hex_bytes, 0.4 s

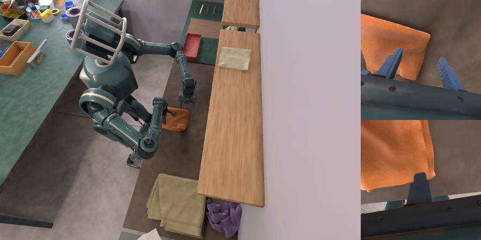R -102 1102 666, 8 100 -1, -11 0 -99, 0. L 44 1069 758, -3 99 -15, 98 0 -17, 66. Base. Camera 1929, 0 85 53, 100 0 0

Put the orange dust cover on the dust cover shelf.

8797F872B83E8414E9FFF800800800800800800659800800800
